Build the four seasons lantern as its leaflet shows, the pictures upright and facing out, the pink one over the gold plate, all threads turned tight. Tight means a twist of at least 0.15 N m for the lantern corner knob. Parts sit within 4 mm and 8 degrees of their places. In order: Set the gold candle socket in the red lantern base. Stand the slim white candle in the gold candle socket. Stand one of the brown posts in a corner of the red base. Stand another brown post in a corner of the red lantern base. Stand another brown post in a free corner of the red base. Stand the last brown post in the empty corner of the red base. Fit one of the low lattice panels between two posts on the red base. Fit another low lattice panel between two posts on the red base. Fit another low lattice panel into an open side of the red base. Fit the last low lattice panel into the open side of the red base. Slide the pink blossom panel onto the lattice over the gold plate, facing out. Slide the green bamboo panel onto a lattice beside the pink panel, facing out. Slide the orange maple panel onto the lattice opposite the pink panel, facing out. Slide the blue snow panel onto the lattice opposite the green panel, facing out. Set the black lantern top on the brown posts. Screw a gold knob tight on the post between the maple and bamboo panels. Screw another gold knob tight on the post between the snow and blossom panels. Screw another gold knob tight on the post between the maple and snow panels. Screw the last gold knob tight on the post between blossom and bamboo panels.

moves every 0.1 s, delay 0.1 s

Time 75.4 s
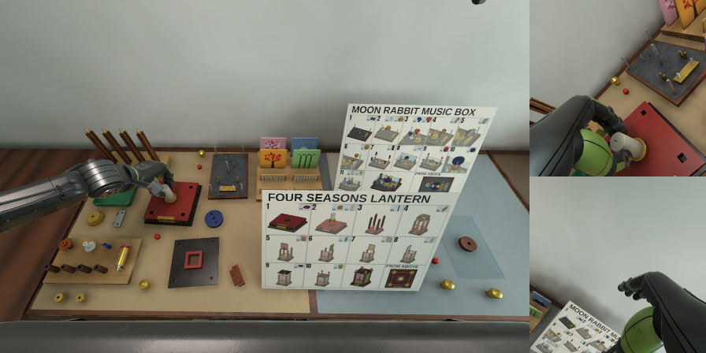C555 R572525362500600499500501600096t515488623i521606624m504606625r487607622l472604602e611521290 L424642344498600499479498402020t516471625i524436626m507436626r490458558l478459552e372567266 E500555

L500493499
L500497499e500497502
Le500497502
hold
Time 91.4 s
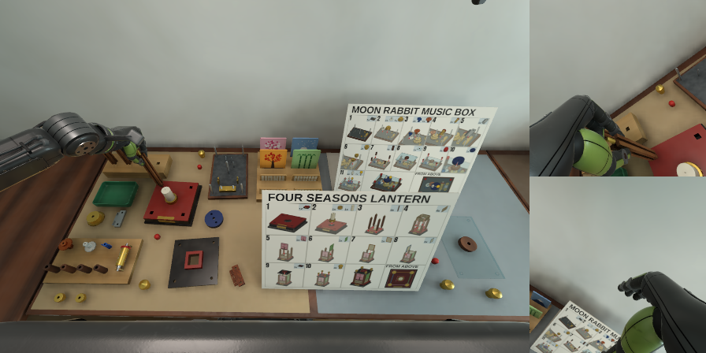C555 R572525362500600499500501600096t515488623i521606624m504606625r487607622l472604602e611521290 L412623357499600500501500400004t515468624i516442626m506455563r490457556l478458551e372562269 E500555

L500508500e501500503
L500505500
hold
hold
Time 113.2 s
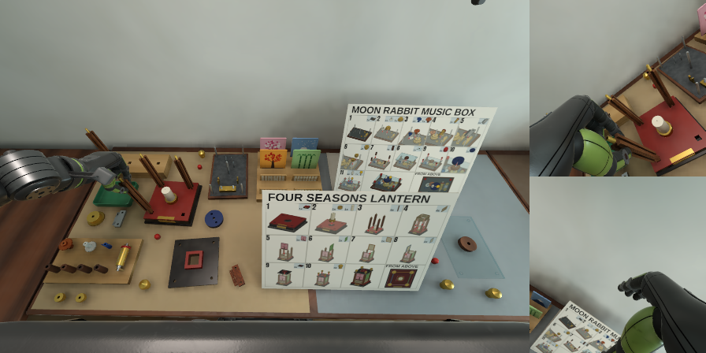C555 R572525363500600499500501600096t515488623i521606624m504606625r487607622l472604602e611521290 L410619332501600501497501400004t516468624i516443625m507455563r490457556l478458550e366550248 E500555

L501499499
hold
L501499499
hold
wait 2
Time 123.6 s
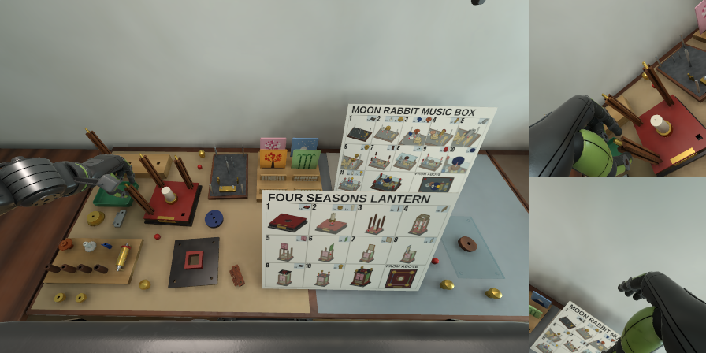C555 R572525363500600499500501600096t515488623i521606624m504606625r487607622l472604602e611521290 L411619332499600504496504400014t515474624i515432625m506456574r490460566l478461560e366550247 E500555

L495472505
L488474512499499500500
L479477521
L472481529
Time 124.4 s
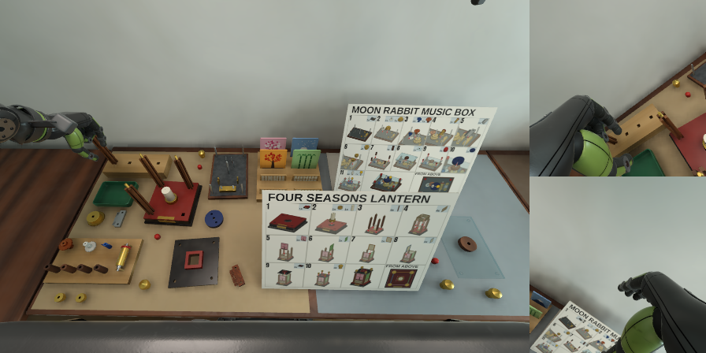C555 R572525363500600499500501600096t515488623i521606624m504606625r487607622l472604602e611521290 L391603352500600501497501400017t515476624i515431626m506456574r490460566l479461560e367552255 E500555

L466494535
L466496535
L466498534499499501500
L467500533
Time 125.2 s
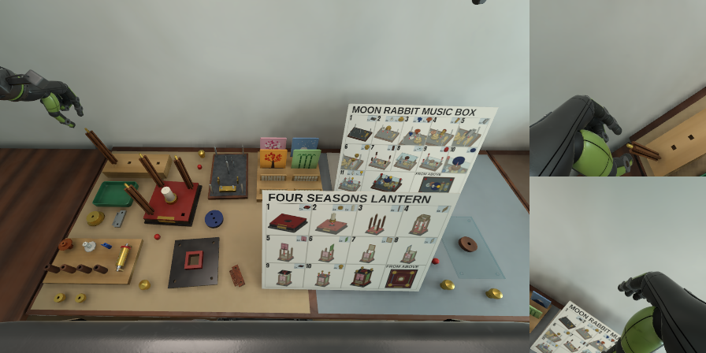C555 R572525362500600499500501600096t515488623i521606624m504606625r487607622l472604602e611521289 L367604378501600499499499400017t515476624i515431626m506456574r490460566l479461560e377558279 E500555

L495510504
L499503500
hold
hold
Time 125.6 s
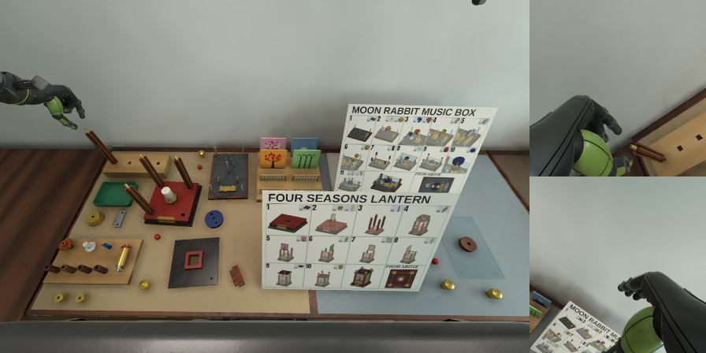C555 R572525362500600499500501600096t515488623i521606624m504606625r487607622l472604602e611521289 L364608380500600500499500400017t515476624i515431626m506456574r490460566l479461560e379560283 E500555

hold
hold
L501498499
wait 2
L501509500
L502520501500500499500
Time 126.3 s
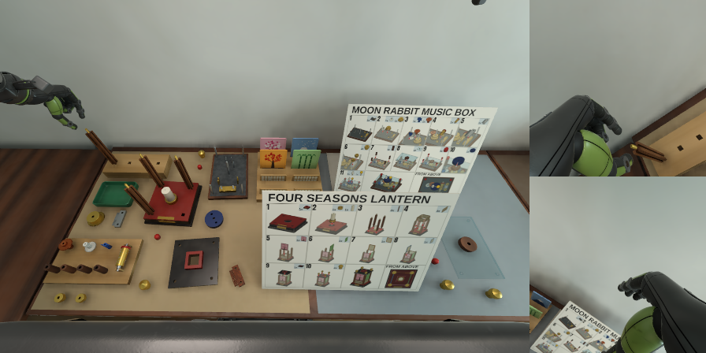C555 R572525362500600499500501600096t515488623i521606624m504606625r487607622l472604602e611521289 L364608380500600500499500400017t515476624i515431626m506456574r490460566l479461560e380560283 E500555

L502526501
L501525500
L500524499
L500522498
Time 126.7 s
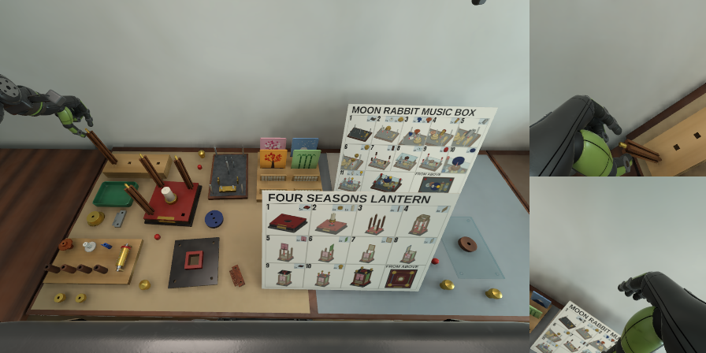C555 R572525362500600499500501600096t515488623i521606624m504606625r487607622l472604602e611521289 L365620381501600499499499400017t515476624i515431626m506456574r490460566l479461560e382565285 E500555

L501514498
hold
hold
Lt500496500i500505500
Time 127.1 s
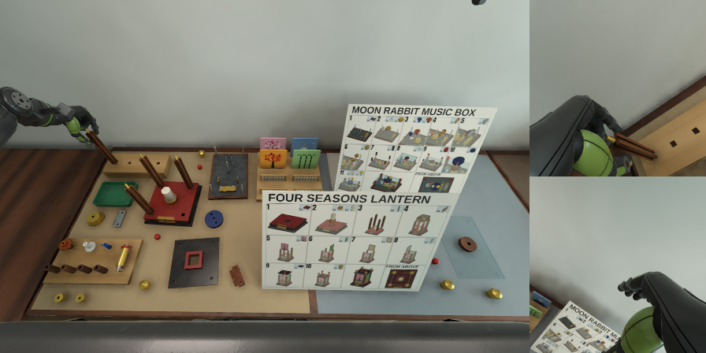C555 R572525362500600499500501600096t515488623i521606624m504606625r487607622l472604602e611521289 L364625381501600500499500400017t515476624i515431626m506456574r490460566l479461560e383567285 E500555

hold
Lt500496500i500506500
Lt500496500i500506500
Li500506500
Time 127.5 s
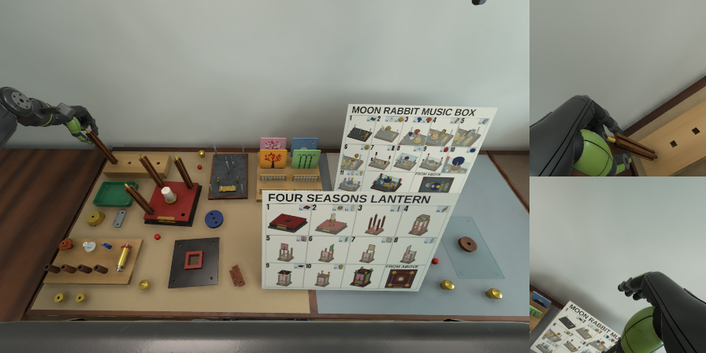C555 R572525362500600499500501600096t515488623i521606624m504606625r487607622l472604602e611521289 L364625381501600500499500400009t515471624i515437626m506456574r490460566l479461560e383567285 E500555

Lt500497500i500506500
Lt500497500i501506500
Lt500499500i500503499
Lt501493498i502508497m500501499r500500499l500500498
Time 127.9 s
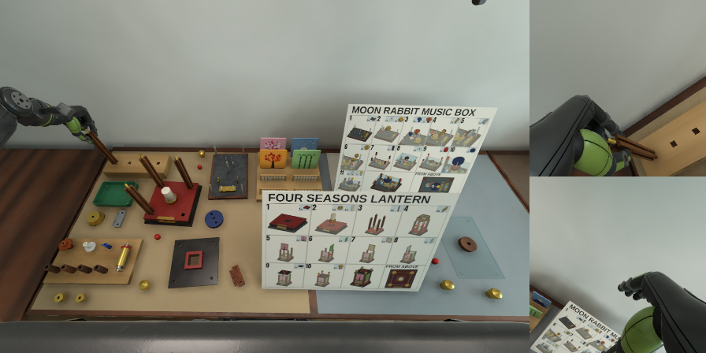C555 R572525362500600499500501600096t515488623i521606624m504606625r487607622l472604602e611521289 L364625381501600500499500400006t515470624i516442626m506456574r490460566l479461560e383567285 E500555

Lt501487496i502512495m500500497r500500497
L501497499t501485496i502513495l500500497
L501490499t501485496i502514495m500500497r500500497
L501482499m500500497r500500497l501499498
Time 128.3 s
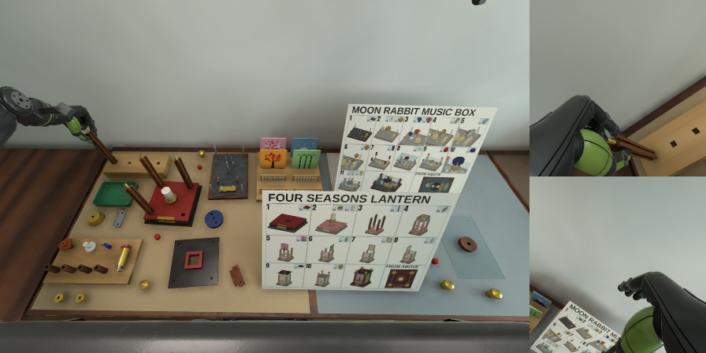C555 R572525362500600499500501600096t515488623i521606624m504606625r487607622l472604602e611521289 L364624381501600500499500400004t515468624i516443625m506456571r490460563l479461557e383566285 E500555

L501478498t502486496m500500497r500500497l501499498
L502479498m500500497r500500497l500499498
L501487499
Lm500500497r500499497l500500498
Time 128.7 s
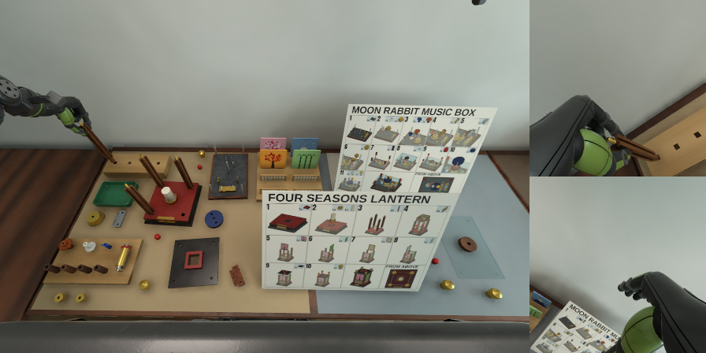C555 R572525362500600499500501600096t515488623i521606624m504606625r487607622l472604602e611521289 L364616381501600500499500400004t515468624i516443625m506456567r491460560l479459554e381564284 E500555

L501498499
Lm500500497l500499498
Lm500500497r499499499l500499498
L501496498
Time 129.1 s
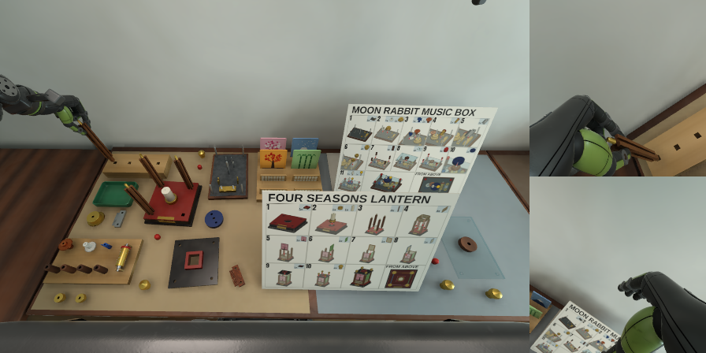C555 R572525362500600499500501600096t515488623i521606624m504606625r487607622l472604602e611521289 L364616381501600499499500400004t515468624i516443625m507456564r491459557l479459552e381564284 E500555

L502483498
L504468497m500499499r500499499
L508457494e492481493
L513452490
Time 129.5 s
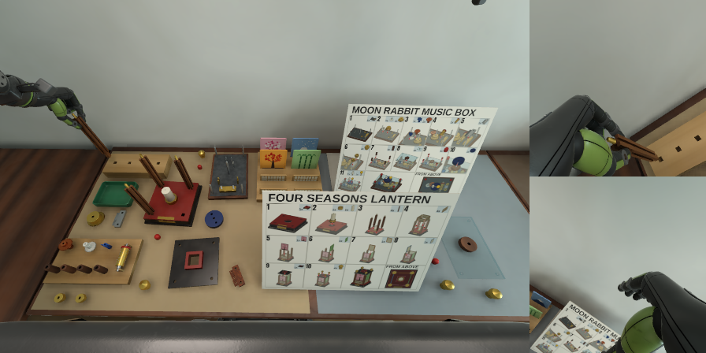C555 R572525362500600499500501600096t515488623i521606624m504606625r487607622l472604602e611521289 L365608380501600500499500400004t515468624i516443626m507455563r490458556l478458551e380561283 E500555

L520452485
L526456481
L531462477
L536468474
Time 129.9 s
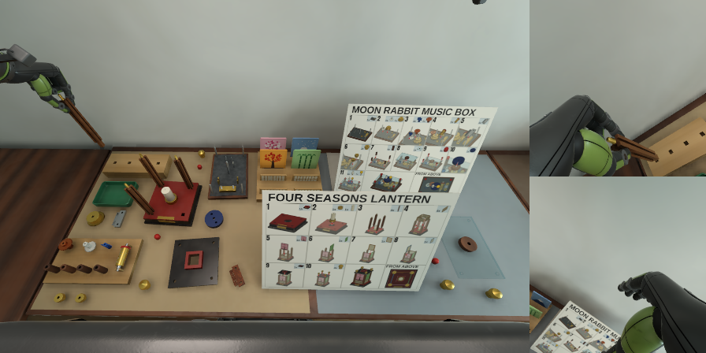C555 R572525362500600499500501600096t515488623i521606624m504606625r487607622l472604602e611521289 L374589374500600500499500400004t515468624i516443626m507455562r490458556l478458551e375554277 E500555

L540475472
L541480471
L543484469
L543488469
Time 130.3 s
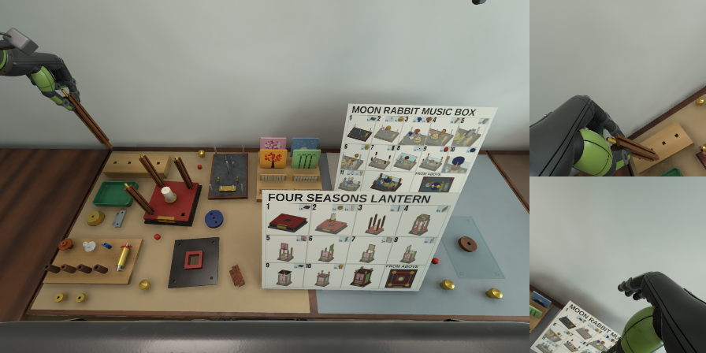C555 R572525362500600499500501600096t515488623i521606624m504606625r487607622l472604602e611521290 L393578361500600500499500400004t515468624i516443626m507455562r490458556l478458551e370550267 E500555

L544492469499501499500
L544496469
L544501468
L543507468
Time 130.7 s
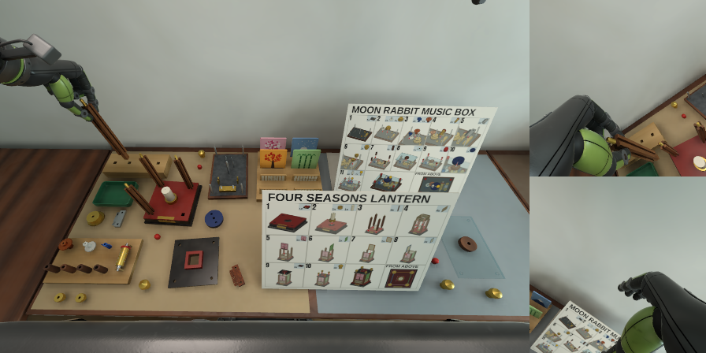C555 R572525363500600499500501600096t515488623i521606624m504606625r487607622l472604602e611521290 L411577347500600500499500400004t515468624i516443626m507455562r490458556l478458551e369550263 E500555

L541514470
L539522472e502502504
L534530476e501505503
L529537480e502507505
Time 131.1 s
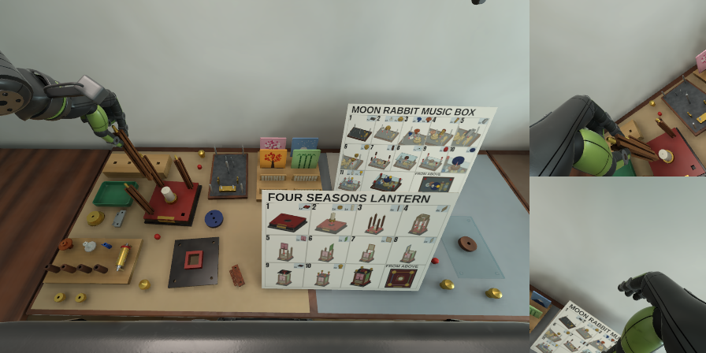C555 R572525363500600499500501600096t515488623i521606624m504606625r487607622l472604602e611521290 L428587336500600500499500400004t515468624i516443626m507455562r490458556l478458551e369551263 E500555

L521543484
L515546488
L510542492
L506537495
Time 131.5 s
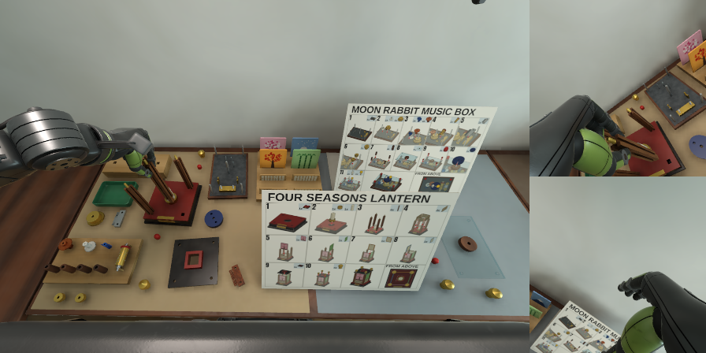C555 R572525363500600499500501600096t515488623i521606624m504606625r487607622l472604602e611521290 L435605331500600499499499400004t515468624i516443626m507455562r490458556l478458551e370556265 E500555

L503531497t503486495i502513495r500499499
L502525497
L501514498
hold
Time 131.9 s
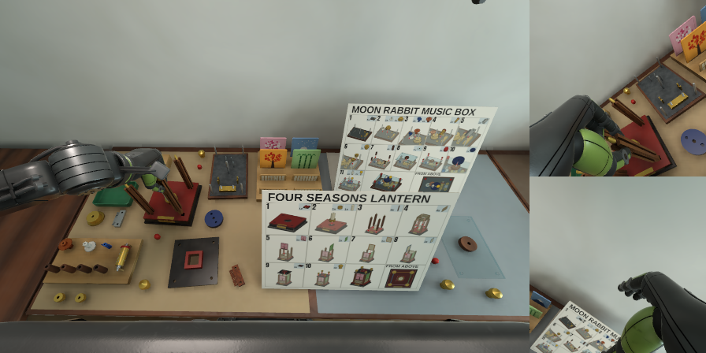C555 R572525363500600499500501600096t515488623i521606624m504606625r487607622l472604602e611521290 L436616330501600499499499400004t516468624i516443626m507455562r490457556l478458551e370559265 E500555

hold
hold
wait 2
L499499499
hold
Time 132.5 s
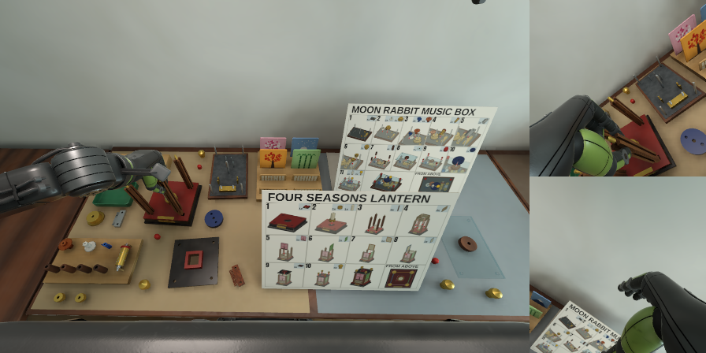C555 R572525363500600499500501600096t515488623i521606624m504606625r487607622l472604602e611521290 L435616330501600499499499400004t516468624i516443626m507455562r490457556l478458551e370559265 E500555

hold
hold
L500502500500502500500
L500506500501503500500t501487496
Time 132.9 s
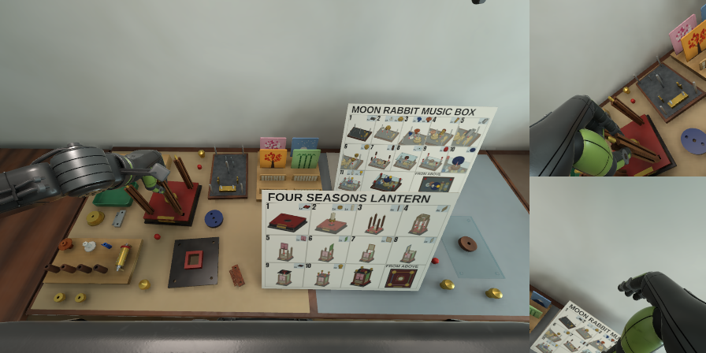C555 R572525363500600499500501600096t515488623i521606624m504606625r487607622l472604602e611521290 L435616331501600499498499400004t516468624i516443626m507455562r490457556l478458551e370559264 E500555

L500507500502503500500
L500506500502503500500
L500503500
hold
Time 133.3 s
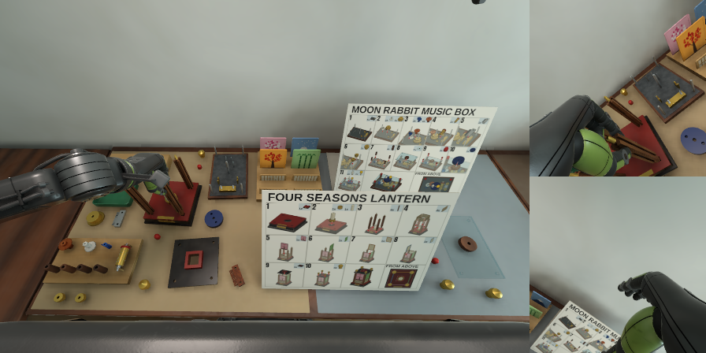C555 R572525363500600499500501600096t515488623i521606624m504606625r487607622l472604602e611521290 L435619331500600501494501400004t516468624i516443626m507455562r490457556l478458551e370560264 E500555

L500499499501500500500
hold
hold
hold
hold
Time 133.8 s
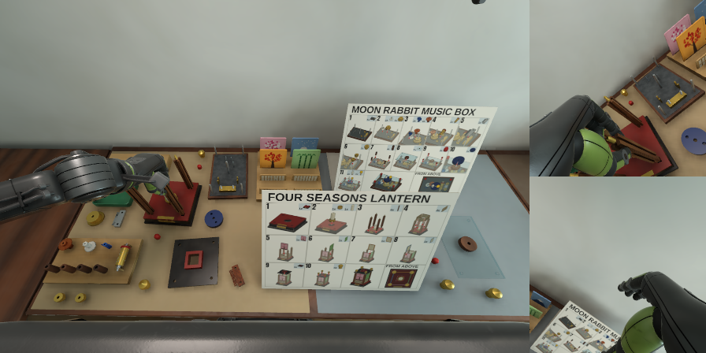C555 R572525363500600499500501600096t515488623i521606624m504606625r487607622l472604602e611521290 L435619331500600502494502400004t516468624i516443626m507455562r490457556l478458551e370560263 E500555

L501499498
hold
hold
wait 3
L500498500
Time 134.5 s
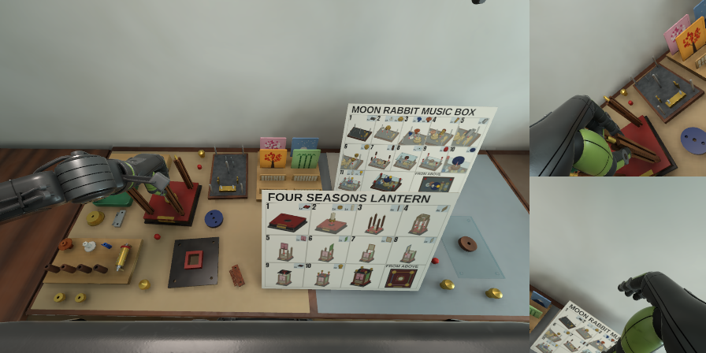C555 R572525363500600499500501600096t515488623i521606624m504606625r487607622l472604602e611521290 L435619331500600502494502400004t516468624i516443626m507455562r490457556l478458551e370560263 E500555

hold
hold
hold
L499499500t500487496i503514495
hold
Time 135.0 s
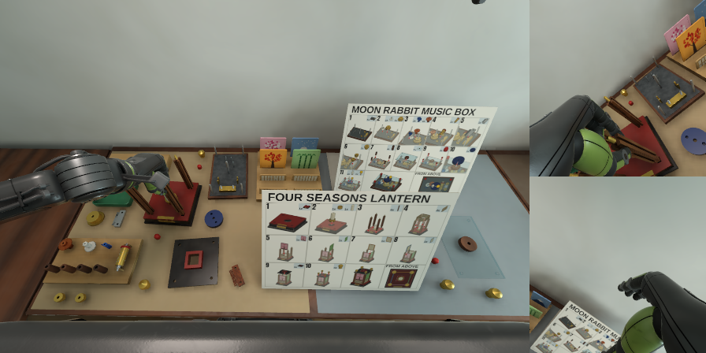C555 R572525363500600499500501600096t515488623i521606624m504606625r487607622l472604602e611521290 L435619331500600502494502400004t516468624i516443626m507455562r490457556l478458551e370560263 E500555

hold
hold
hold
L500500498500497500500
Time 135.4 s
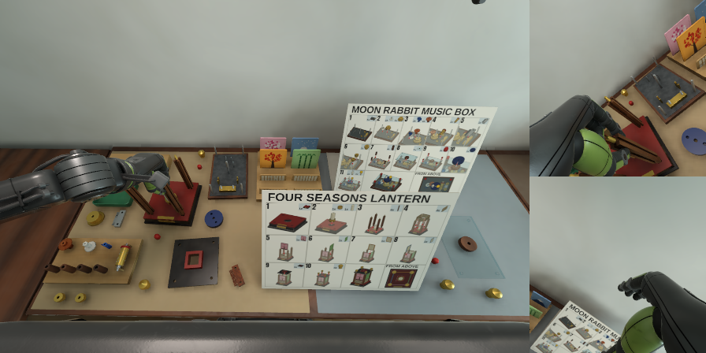C555 R572525363500600499500501600096t515488623i521606624m504606625r487607622l472604602e611521290 L435619331501600502494502400004t514467624i517443626m507455562r490457556l478458551e370560263 E500555

L501500498501493501500
L502499498502492502500
L502498498502493502500t503487496i501514495
hold
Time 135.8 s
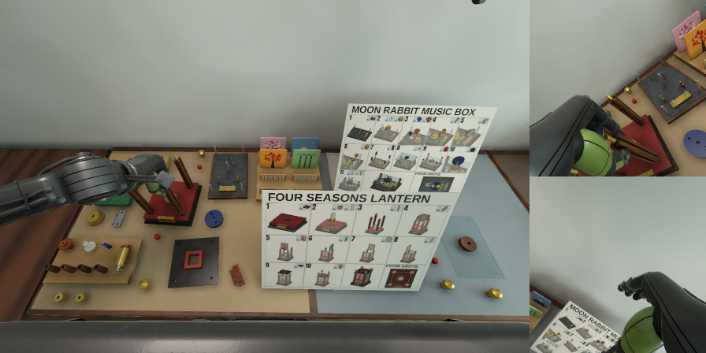C555 R572525363500600499500501600096t515488623i521606624m504606625r487607622l472604602e611521290 L435619331499600504503504400004t514467624i517443626m507455562r490457556l478458551e371562266 E500555

hold
hold
L499499499
L499500500
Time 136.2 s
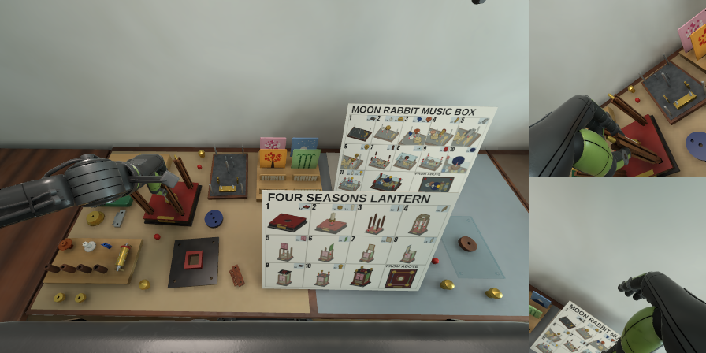C555 R572525363500600499500501600096t515488623i521606624m504606625r487607622l472604602e611521290 L435619331498600504505504400004t515468624i517443626m507455562r490457556l478458551e371562266 E500555

L500504500500499500500
L501508499
L500506498500500500500
hold
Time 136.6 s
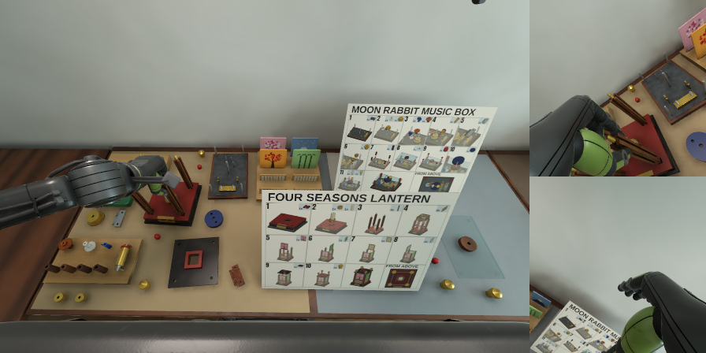C555 R572525363500600499500501600096t515488623i521606624m504606625r487607622l472604602e611521290 L435621331498600505505505400004t515467624i517443626m507455562r490457556l478458551e371563266 E500555

hold
hold
L499498499
L499494499
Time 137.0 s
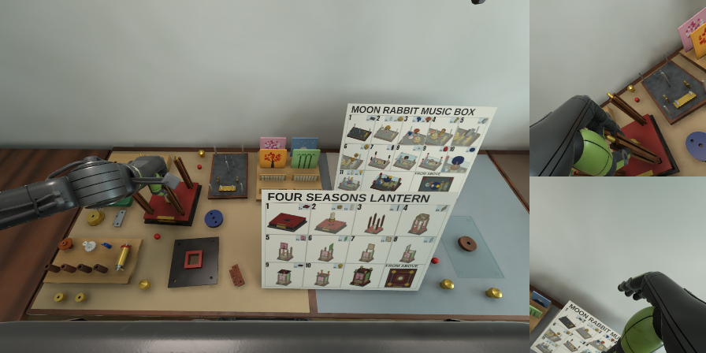C555 R572525363500600499500501600096t515488623i521606624m504606625r487607622l472604602e610521290 L435620331498600504505505400004t515467624i517443626m507455562r490457556l478458551e371563266 E500555

L499494499
L500496498
hold
hold
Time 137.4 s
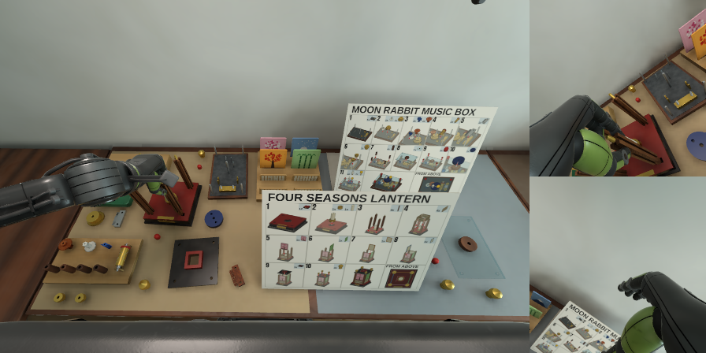C555 R572525363500600499500501600096t515488623i521606624m504606625r487607622l472604602e611521290 L435619331498600504505504400004t516467624i517442626m507455562r490457556l478458551e371562266 E500555

L500499499501502500500
L500499499501504499500
L500500499501505498500
L500500499501505499500
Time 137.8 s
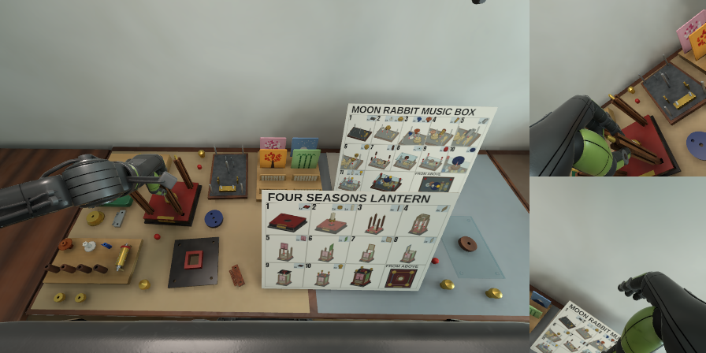C555 R572525363500600499500501600096t515488623i521606624m504606625r487607622l472604602e611521290 L435619331499600505502505400004t516467624i517442626m507455562r490457556l478458551e370561264 E500555

L500499499
hold
hold
hold
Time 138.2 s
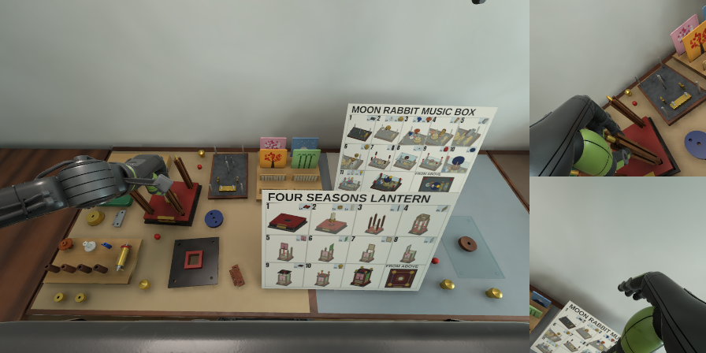C555 R572525363500600499500501600096t515488623i521606624m504606625r487607622l472604602e611521290 L435619331500600506498506400004t516467624i517442626m507455562r490457556l478458551e370561263 E500555

hold
L501499499
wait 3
L500500498
hold
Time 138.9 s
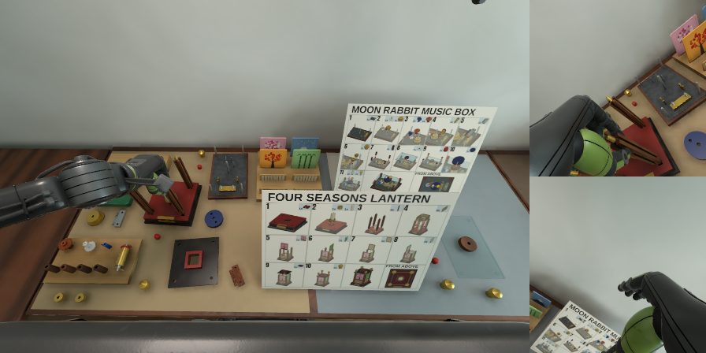C555 R572525363500600499500501600096t515488623i521606624m504606625r487607622l472604602e611521290 L435619331500600506498506400004t516467624i517442626m507455562r490457556l478458551e370561263 E500555

Lt503487496
L500499498
hold
hold
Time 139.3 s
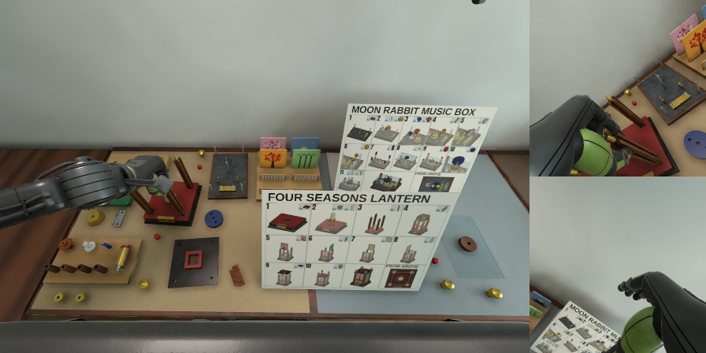C555 R572525363500600499500501600096t515488623i521606624m504606625r487607622l472604602e611521290 L435619331500600506498506400004t517468624i517443626m507455562r490457556l478458551e370561263 E500555

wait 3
L500498500
hold
hold
L500499499
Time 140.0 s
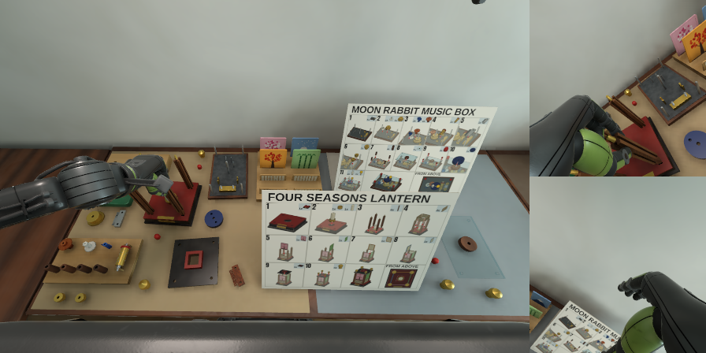C555 R572525363500600499500501600096t515488623i521606624m504606625r487607622l472604602e611521290 L435619331500600506498506400004t517468624i517443626m507455562r490457556l478458551e370561263 E500555

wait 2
L499500499
L499501499
L500504498
L500507498
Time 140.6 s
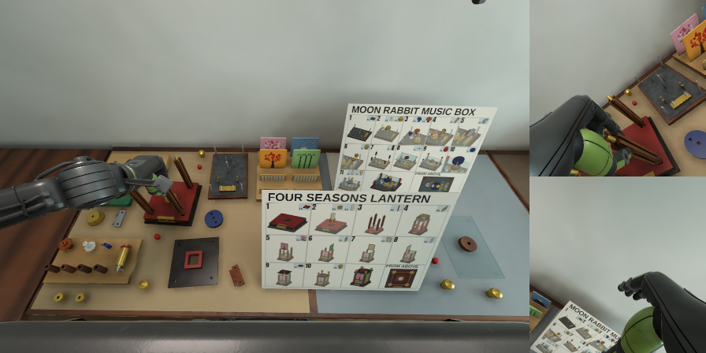C555 R572525363500600499500501600096t515488623i521606624m504606625r487607622l472604602e611521290 L435620331500600506498506400004t517468624i517443626m507455562r490457556l478458551e370561263 E500555

L500506499
hold
hold
hold
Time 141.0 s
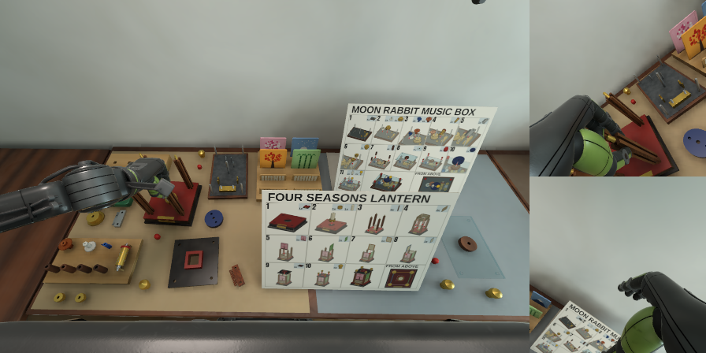C555 R572525363500600499500501600096t515488623i521606624m504606625r487607622l472604602e611521290 L435622331500600506498506400004t517468624i517443626m507455562r490457556l478458551e370562263 E500555

L501503499
L501507499
L500509499
L500508499
L501505499t501487496
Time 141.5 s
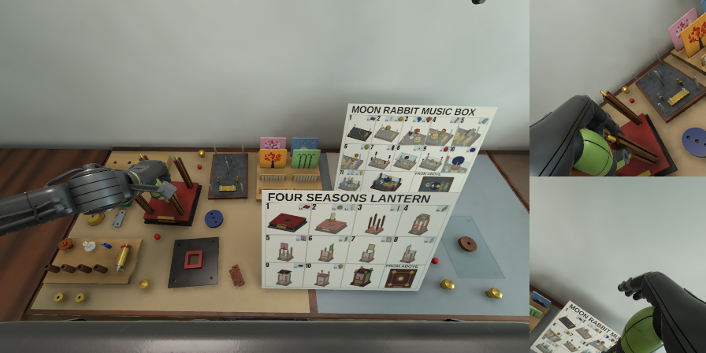C555 R572525363500600499500501600096t515488623i521606624m504606625r487607622l472604602e611521290 L435625331500600506498506400004t517468624i517443626m507455562r490457556l478458551e371563263 E500555

hold
L500500499
hold
Lt501490497i501511496
L500499499t500497499i500504499
Lt500501500i500499500
